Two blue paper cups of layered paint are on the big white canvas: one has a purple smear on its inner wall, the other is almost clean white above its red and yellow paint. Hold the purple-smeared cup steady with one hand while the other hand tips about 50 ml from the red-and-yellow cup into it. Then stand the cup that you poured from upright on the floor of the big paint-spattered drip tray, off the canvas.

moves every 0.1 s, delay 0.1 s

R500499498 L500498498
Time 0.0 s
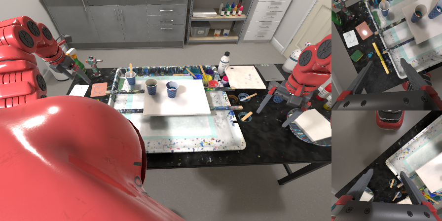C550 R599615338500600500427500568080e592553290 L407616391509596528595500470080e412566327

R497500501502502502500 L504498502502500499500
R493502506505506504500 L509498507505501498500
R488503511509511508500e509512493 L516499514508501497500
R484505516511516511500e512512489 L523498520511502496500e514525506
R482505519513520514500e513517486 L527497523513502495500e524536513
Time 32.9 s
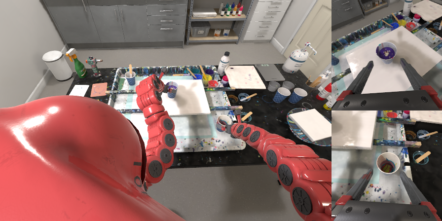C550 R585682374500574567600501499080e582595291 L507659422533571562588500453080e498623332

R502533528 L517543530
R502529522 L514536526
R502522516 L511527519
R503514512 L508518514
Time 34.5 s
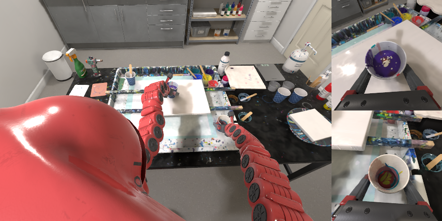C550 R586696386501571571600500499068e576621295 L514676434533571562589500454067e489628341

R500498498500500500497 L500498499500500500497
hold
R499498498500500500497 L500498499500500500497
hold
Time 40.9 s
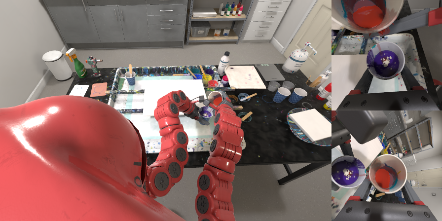C550 R569643388517544588555421529061e541628283 L558670377570571509513501401059e511629322

R499497498503500495500
R498496498506501489500
R496495497508501485500
R494494496509501483500
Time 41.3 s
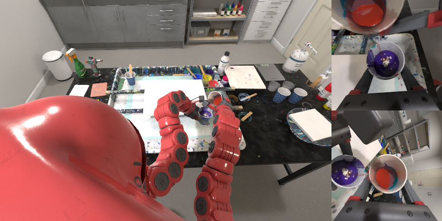C550 R569642388520540590550417526061e540629283 L558670377570571509513501401059e511629322

R494493496510500483500
R493493496509500483500
R494492496509500483500
R494493496509500483500
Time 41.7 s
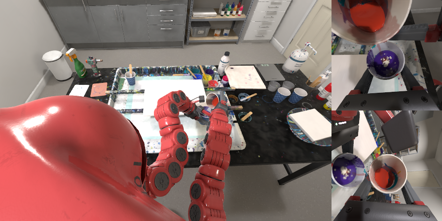C550 R568641388526528593535408518061e535635279 L558670377570571509513501401059e511629322

R495493496509500483500
R495493496509500484500
R497494496507500488500
hold
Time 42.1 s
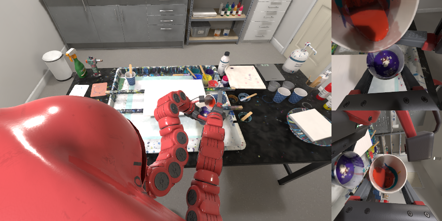C550 R566639387530514594518402509061e533640275 L558670377570571509513501401059e511629322

hold
hold
hold
hold
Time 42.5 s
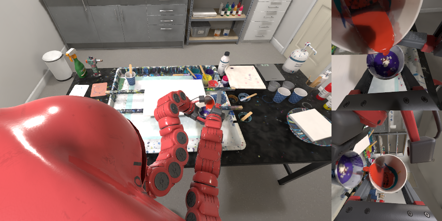C550 R566639387530510595514401507061e532642274 L558670377570571509513501401059e511629322

hold
hold
hold
R500499499499500501500
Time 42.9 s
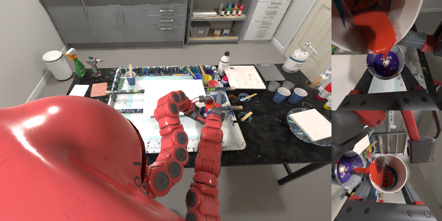C550 R566638387530510595514401506061e532642274 L558670377570571509513501401059e511629322

R502501499497500506500
R503503500494500512500
R505504501491500517500
R506505502489500520500
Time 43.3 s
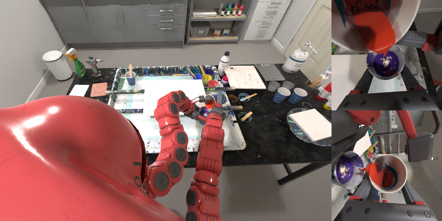C550 R566639387529516594520403510061e533640275 L558670377570571509513501401059e511629322

R507505502489500521500
R506506502489500522500
R505506501489499522500
R505504501490499520500
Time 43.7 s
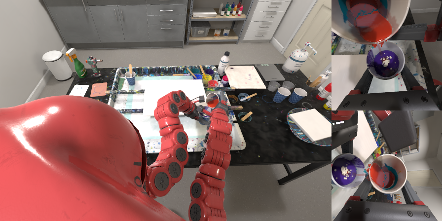C550 R568642388524532592541411520061e535634279 L558670377570571509513501401059e511629322

R503502500492499515500
hold
hold
hold
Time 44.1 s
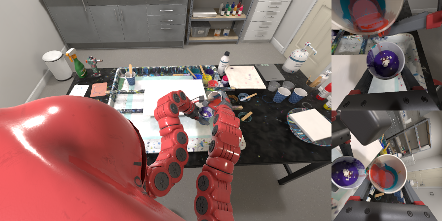C550 R569643389518543589554420528061e540629283 L558670377570571509513501401059e511629322

hold
hold
hold
hold
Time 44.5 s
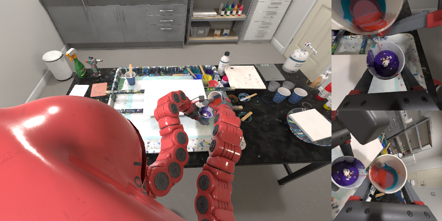C550 R569643389517543588555421528061e540628283 L558670377570571509513501401059e511629322

R501498498
hold
hold
hold
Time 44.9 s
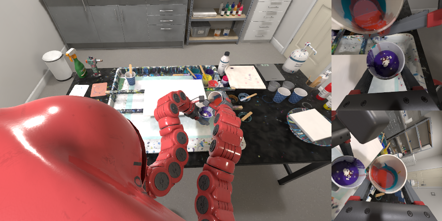C550 R570643388517543589554421528061e540628283 L558670377570571509513501401059e511629322

hold
hold
hold
hold
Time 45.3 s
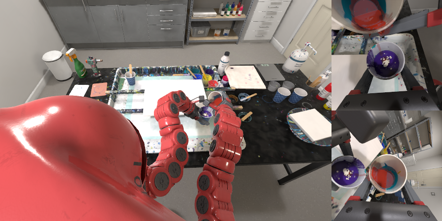C550 R570643388517543589554421528061e541628283 L558670377570571509513501401059e511629322

hold
hold
hold
hold
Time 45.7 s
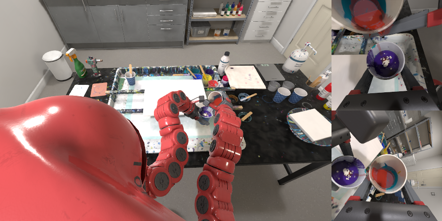C550 R570643388517543589554421528061e540628283 L558670377570571509513501401059e511629322

hold
R499497498503500495500
R497495498505500491500
R495494497507500486500
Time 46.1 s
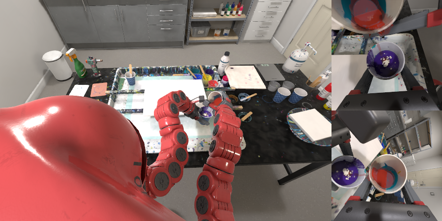C550 R570643388518542589553420527061e540629283 L558670377570571509513501401059e511629322

R495493496508500484500
R494493496509500483500
R494493496509500484500
R494492496509500484500
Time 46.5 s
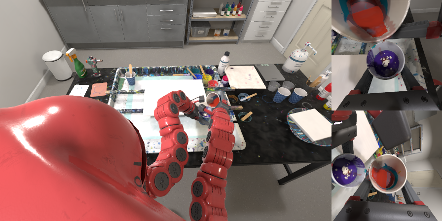C550 R568641388524531592539410521061e536633280 L558670377570571509513501401059e511629322

R494493496509500484500
R495493496509501483500
R496493496509501483500
R496492496509500483500
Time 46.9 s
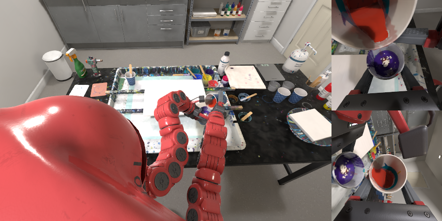C550 R567639387529519594523403512061e533638276 L558670377570571509513501401059e511629322

R496491496509500484500
R496494497507499488500
hold
hold
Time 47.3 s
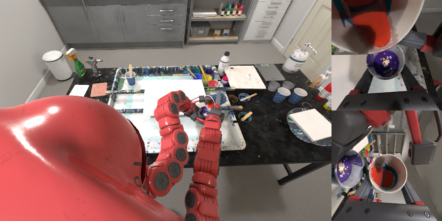C550 R565638386531506595508400504061e532642274 L558670377570571509513501401059e511629322

hold
hold
hold
hold
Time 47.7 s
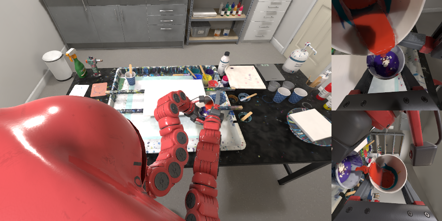C550 R565638387530504595506400503061e532643273 L558670377570571509513501401059e511629322

hold
hold
hold
hold
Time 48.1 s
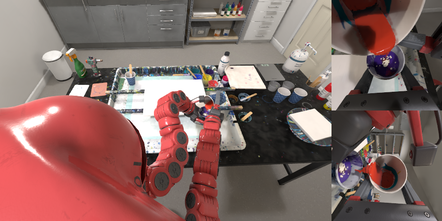C550 R565638387530505595506400503061e532643273 L558670377570571509513501401059e511629322

hold
hold
hold
hold
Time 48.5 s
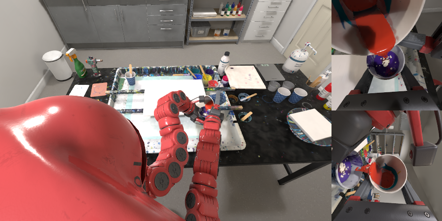C550 R565638387530505595506400503061e532643273 L558670377570571509513501401059e511629322

hold
hold
hold
hold
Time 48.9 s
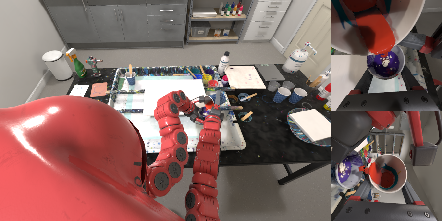C550 R565638387530505595506400503061e532643273 L558670377570571509513501401059e511629322

hold
hold
hold
R500497497501501498500
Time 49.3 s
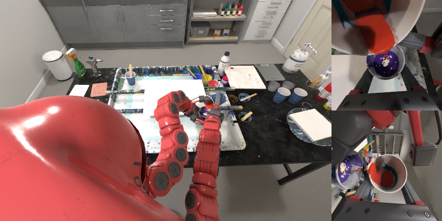C550 R565638387530505595506400503061e532643273 L558670377570571509513501401059e511629322

R499496497502501496500
R499497497502500496500
hold
hold
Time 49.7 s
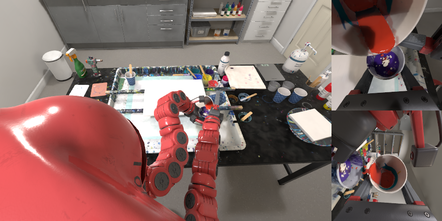C550 R565637386531503595503400502061e531643273 L558670377570571509513501401059e511629322

R500497498501500499500
hold
hold
hold
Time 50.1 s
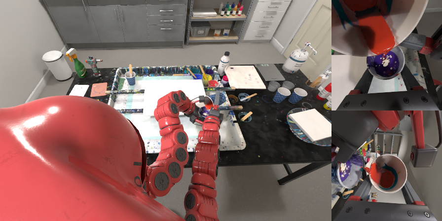C550 R565637386531502595502400501061e531643273 L558670377570571509513501401059e511629322

hold
hold
hold
hold
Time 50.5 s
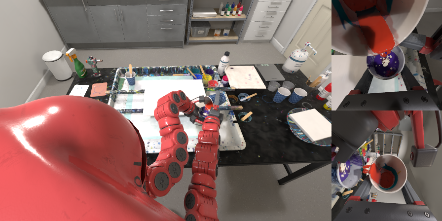C550 R565637386531501595502400501061e531643273 L558670377570571509513501401059e511629322

hold
hold
hold
hold
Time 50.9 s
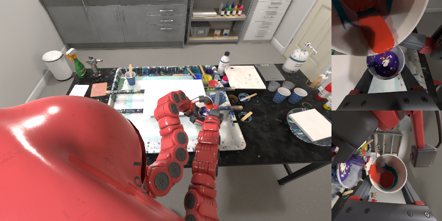C550 R565637386531501595502400501061e531643273 L558670377570571509513501401059e511629322

hold
hold
hold
hold
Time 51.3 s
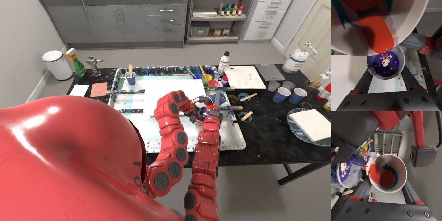C550 R565637386531501595502400501061e531643273 L558670377570571509513501401059e511629322

hold
hold
hold
hold
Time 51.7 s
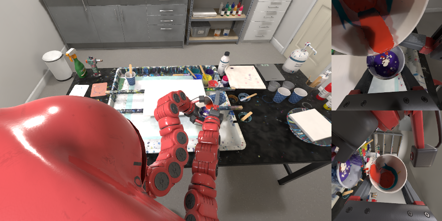C550 R565637386531501595502400501061e531643273 L558670377570571509513501401059e511629322

hold
hold
hold
hold
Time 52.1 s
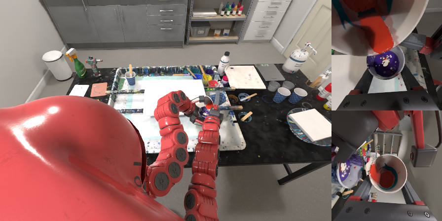C550 R565637386531501595502400501061e531643273 L558670377570571509513501401059e511629322

hold
hold
hold
R501498498500500501500
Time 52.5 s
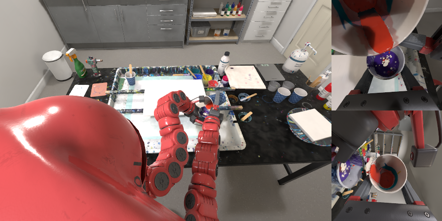C550 R565637386531501595502400501061e531643273 L558670377570571509513501401059e511629322

R503500499498500505500
R504502500495500510500
R505504501492500516500
R504506501489500520500
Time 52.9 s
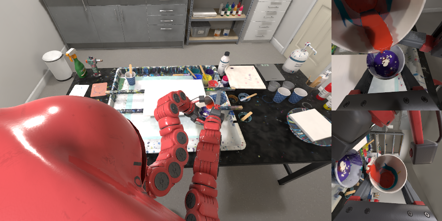C550 R566638386531505595507400503061e532643273 L558670377570571509513501401059e511629322

R503506502488499522500
R504506502488499523500
R506506502488499523500
R507507502488500523500
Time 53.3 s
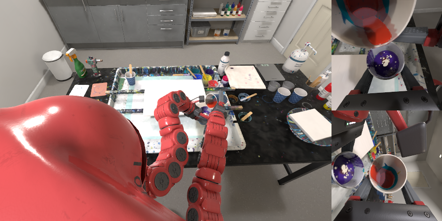C550 R567640387527523593530406515061e533638277 L558670377570571509513501401059e511629322

R506507501487500523500
R505505501488500524500
R503505500488500524500
R503506500488499524500
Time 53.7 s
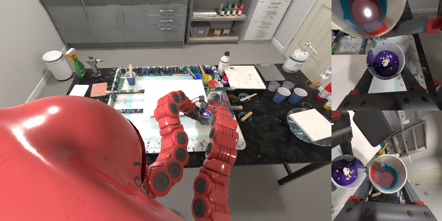C550 R569643388519541589552418526061e538630282 L558670377570571509513501401059e511629322

R504507501488499524500
R507508502488499523500
R510510503487499523500
R512512504487499523500 L500498500
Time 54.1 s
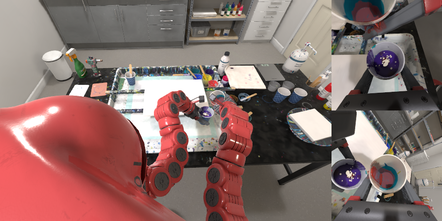C550 R571645389507555583570437535061e547623287 L558670377570571509513501401059e511629322

R514511505487499523500 L497498503500498500500
R516513505488499524500 L494498508500496499500
R518514505488500523500e571462517 L488498515500492499500
R521517504488502523500e566458518 L483498522500489500500
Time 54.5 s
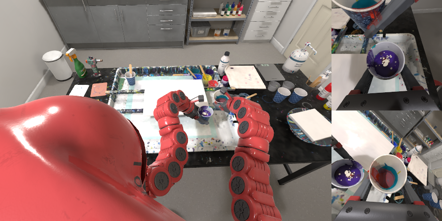C550 R574649392492565576581461543060e564614292 L557670378570571511515500401059e511629322

R523525500490507522500e553465514 L477497531500485500500
R524533497492513520500e535480508 L471497538500481500500
R521544491495519516500e519500500 L467497544501478500500
R516553487497523512500e506512495 L464497547501477500500
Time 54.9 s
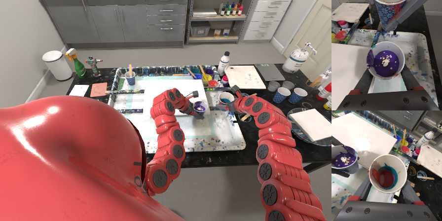C550 R580658393481570569590485540061e581604296 L550670388567571521530500405059e508629324

R513557485498525509500e499514495 L463497548501476500500
R512559484498525507500 L462496549500476500500
R510560484499524506500 L462497548500476500500
R509558485499521505500 L462497549500476500500
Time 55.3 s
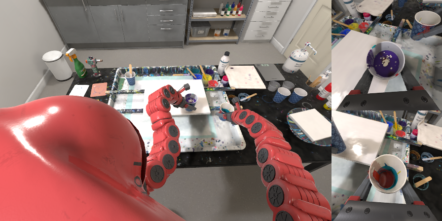C550 R584676389491570571599496516061e583607295 L539669403560571537552500415059e503629328

R506550489499516504500 L461498548501476500500
R503540493500510502500 L461498548501476500500
R501530495 L461497547501476500500
R501520496 L460497547501476500500
